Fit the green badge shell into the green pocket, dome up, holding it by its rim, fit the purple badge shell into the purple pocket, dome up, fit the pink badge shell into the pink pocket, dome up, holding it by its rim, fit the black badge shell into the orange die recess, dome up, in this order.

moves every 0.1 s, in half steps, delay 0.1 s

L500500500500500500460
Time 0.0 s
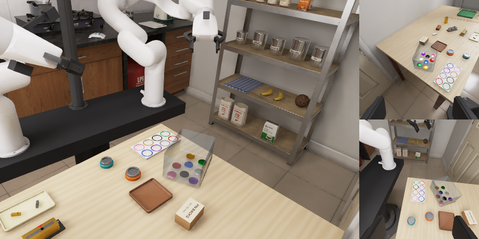C532 R437566408557556560577490437089e336527454 L531579506500559419400507505089e427551578

L498504492503502499460
L497512480507504499460
L494528458513506501460
L491540433519508499460
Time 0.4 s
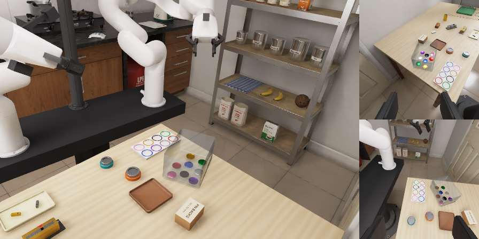C532 R437566408557556560577490437089e336527454 L531581503499562421401507507051e428550578

L486552417523512499460
L485556412525514500500
L484556409528512499500
L484556409528512499500
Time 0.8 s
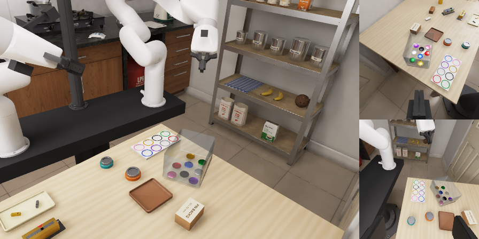C532 R437566408557556560577490437089e336527454 L528592485492575434402505518000e437541576

L484556409526514498500
L485558410526514498500e575454438
L485556407526514498500
L485556410526512498500
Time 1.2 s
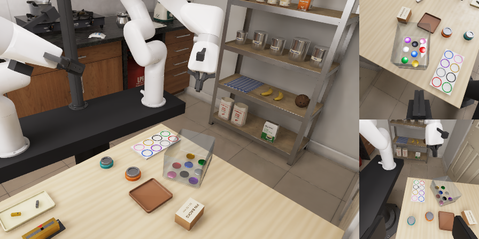C532 R437566408557556560577490437089e336527454 L525604466486587452404500528000e453530566

L485558410526512498500
L484556409526514498500
L485556410526512498500
L486556413526512498500
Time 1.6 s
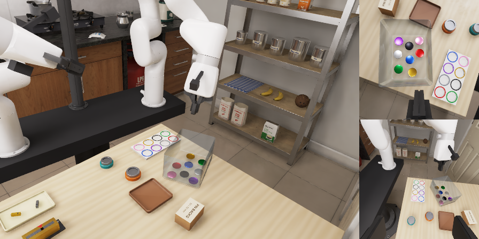C532 R437566408557556560577490437089e336527454 L522616447482594472407494537000e474525550

L486552417523512499500
L489546428522510498500
L491534445515508497500
L494524465510506499500
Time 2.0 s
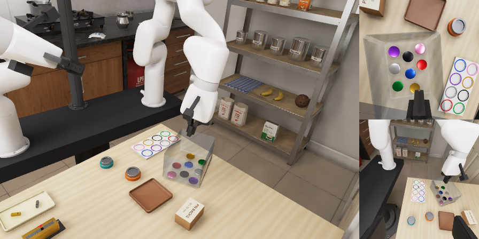C532 R437566408557556560577490437089e336527454 L519627430481598490411487543000e498530534

L500512484
L499504493
L498500499500500500500
hold
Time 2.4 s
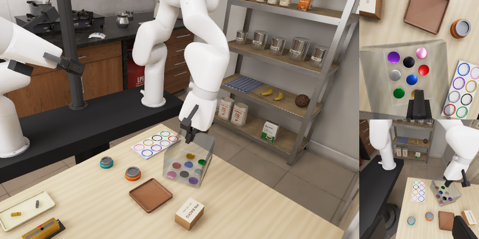C532 R437566408557556560577490437089e336527454 L518629427482598493412486545000e503534528

hold
L500510500
L500524500
L500550500
L503576499
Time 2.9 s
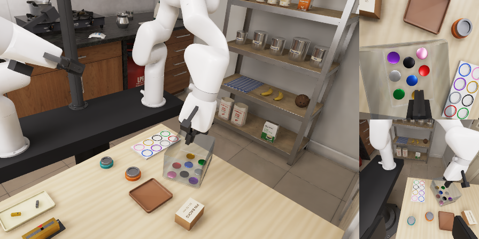C532 R437566408557556560577490437089e336527454 L518632426482598493411486544000e503534527

L502588501
L502584501
L499562497
L500542500
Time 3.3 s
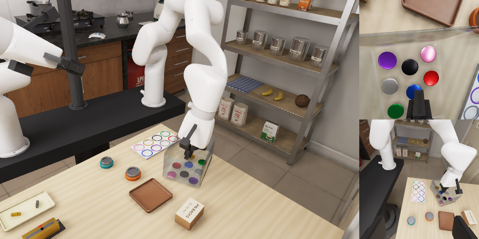C532 R437566408557556560577490437089e336527454 L519648426481598494412486544000e508539522

L503524499
L500514500
L497512501
L500508500
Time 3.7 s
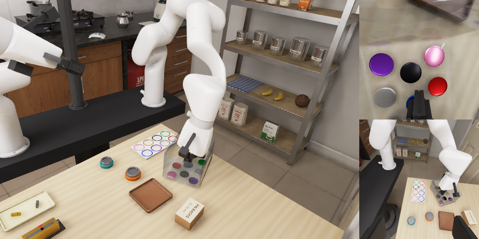C532 R437566408557556560577490437089e336527454 L519655426481598494412486545000e510542519

L499508502501498503500
L496506507503496506500
L493506512506494510500
L489506517507492515500
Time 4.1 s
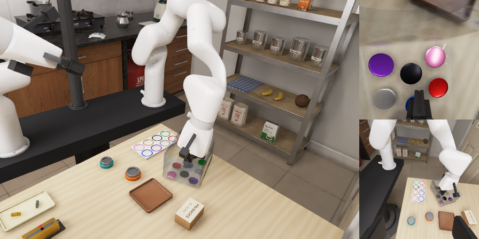C532 R437566408557556560577490437089e336527454 L519655426480598494411485543000e511542519

L489506517507492515500
L492506514505494512500
L493500508502498508500
L497490505
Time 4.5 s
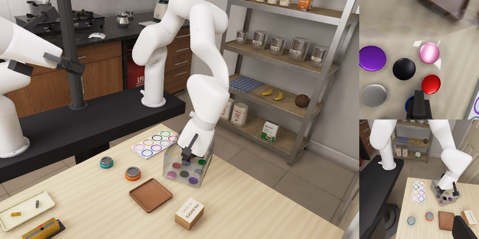C532 R437566408557556560577490437089e336527454 L517655429472596496411475538000e513543520

L501488503501496498500
L505490498499492493500
L511498501500486488500
L520500502497478480500
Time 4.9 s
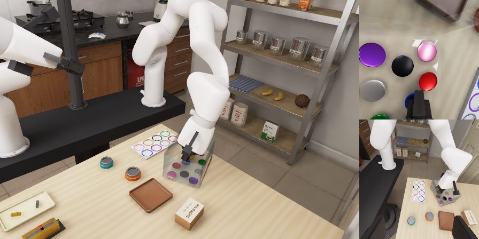C532 R437566408557556560577490437089e336527454 L517654430472596496410475535000e511541521

L520500502497474476500
L516500500497474476500
L520500502497472476500
L520500502497472476500
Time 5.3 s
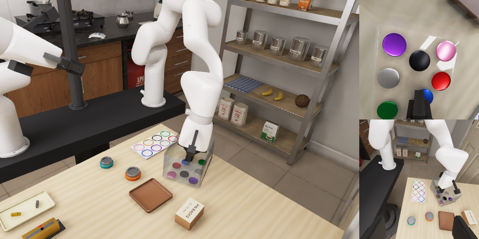C532 R437566408557556560577490437089e336527454 L521654430488599491402490518000e506538522

L518500501497474476500
L518500501497474473500
L520500502497474473500
L517500502497474476500
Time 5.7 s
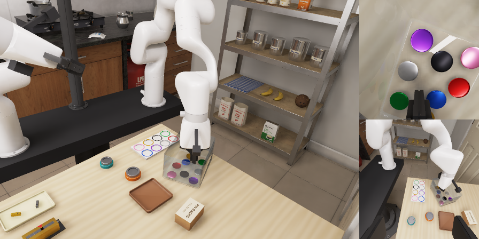C532 R437566408557556560577490437089e336527454 L525654430508599489400508498000e499536521

L520500502497472476500
L518498501498474474500
L518500501498474474500
L520500502497474476500
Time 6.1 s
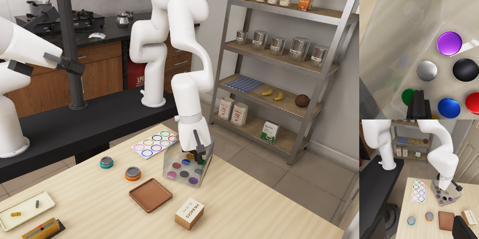C532 R437566408557556560577490437089e336527454 L529654431528596491406525478000e494536519

L517500502498476478500
L509500500500484484500
L504504500501490489500
L504506500
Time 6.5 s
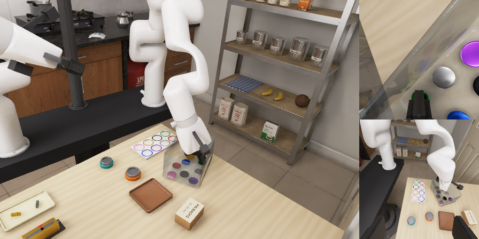C532 R437566408557556560577490437089e336527454 L532654431543590495415538463000e490537516

L501506498
L500510500
L496508498499500502500
L492506498497500505500
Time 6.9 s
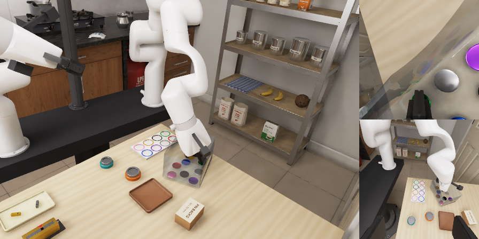C532 R437566408557556560577490437089e336527454 L533655431545589496417540461000e490538514

L486506492495498513500
L475506487493498521500
L471508482491498525500
L471508482490498526500
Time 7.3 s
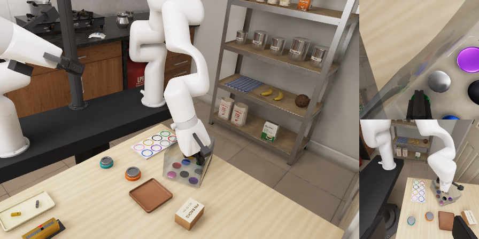C532 R437566408557556560577490437089e336527454 L530655429537593493414531459000e491537515

L476508485490498522500
L482508490493500517500
L489502496497500510500
L496492500498500504537
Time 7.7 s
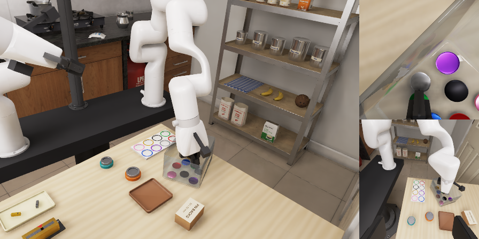C532 R437566408557556560577490437089e336527454 L526655425523597488411515456000e494537516

L497488501496500503500
L503488499492498502500
L506494501485496503500
L504498502478494506500
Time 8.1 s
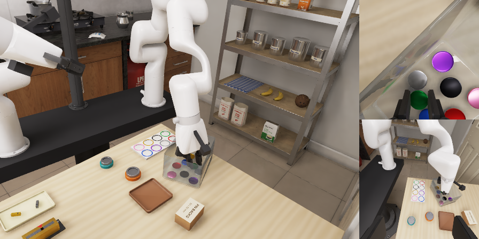C532 R437566408557556560577490437089e336527454 L525653425521597485411512455035e494536518

L504498500478494506500
L504498497484496505500
L500500500491498504500
hold
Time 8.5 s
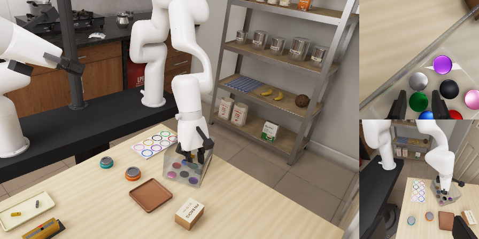C532 R437566408557556560577490437089e336527454 L526653425518594472413502451037e495535520

L498500499497500501500
hold
L502502501
hold
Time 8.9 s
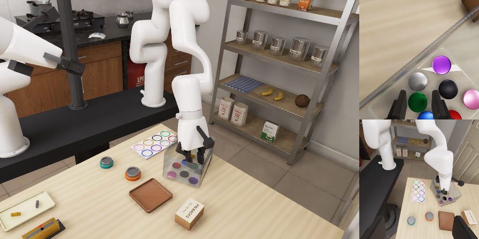C532 R437566408557556560577490437089e336527454 L526653425517594470413500451037e495535521

hold
L502504501
L503510499
L503512499
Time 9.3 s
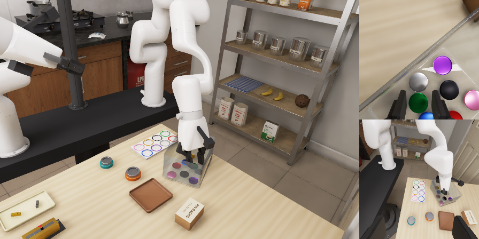C532 R437566408557556560577490437089e336527454 L526654425517594470413500451037e496535520

L501508498
L501504498
L500506500
hold
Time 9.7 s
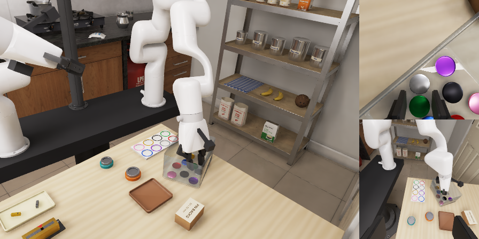C532 R437566408557556560577490437089e336527454 L526655425517594470413500451037e496536519

hold
L500504500500500500492
hold
hold
hold
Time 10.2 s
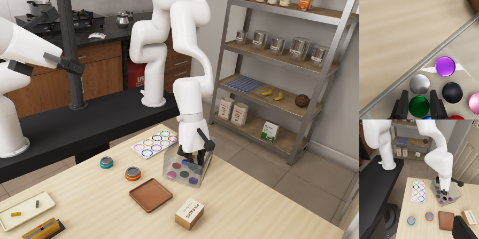C532 R437566408557556560577490437089e336527454 L527655425517594470413500451031e496536519

hold
L499506502500500500497
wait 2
L499502502
hold
L499498502
L500496500
L500490500
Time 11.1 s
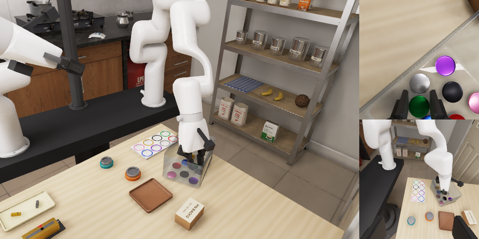C532 R437566408557556560577490437089e336527454 L526655425517594470413500451031e496536519

L501482498
L498480499
L500488500
hold
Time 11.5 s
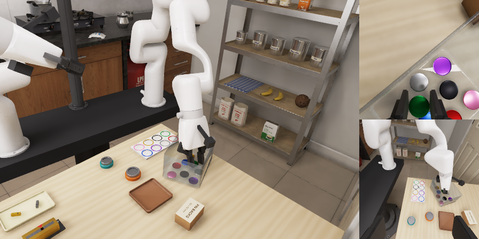C532 R437566408557556560577490437089e336527454 L526652425517594470413500451031e495535521

hold
hold
L498484499
L500464500500498500500
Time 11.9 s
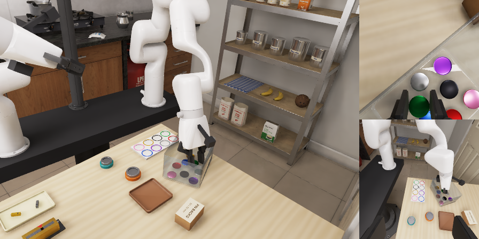C532 R437566408557556560577490437089e336527454 L526652425517594470413500451031e495535521

L501436498500496500500
L499422502502496501500
L497420505500496500500
L490436515500496500500
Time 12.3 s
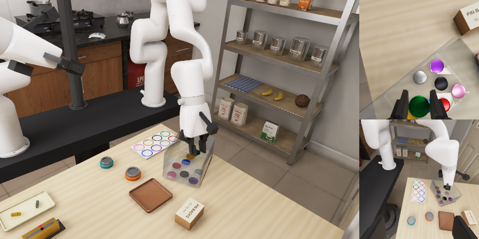C532 R437566408557556560577490437089e336527454 L526637425518594470414500448031e492531528

L474454543502494501500
L463458568500492500500
L450472587500492500500
L446484591502494501500
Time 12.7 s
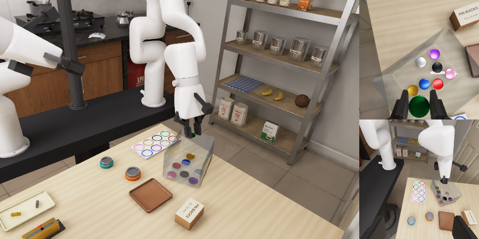C532 R437566408557556560577490437089e336527454 L520627436519594471417500444031e484526541

L444494595503494499500
L445500593501494498500
L444518595502494501500
L450536587502492501500
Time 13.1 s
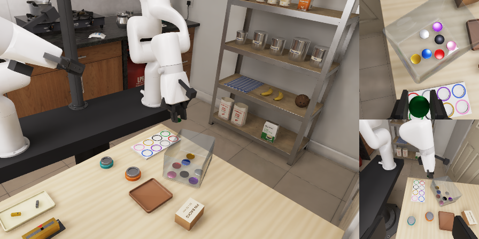C532 R437566408557556560577490437089e336527454 L508626456521594472419500441031e472525561

L460564574502492501500
L467580555500492500500
L483586536500492500500
L489580519500494500500
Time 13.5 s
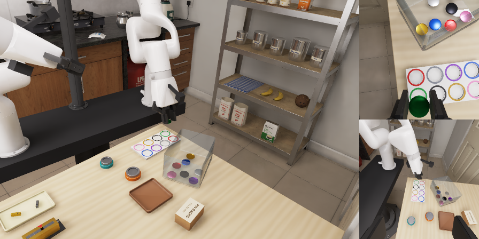C532 R437566408557556560577490437089e336527454 L500640471523594474423501436031e466527570

L496560507
L496534503
L498514499
L500508500
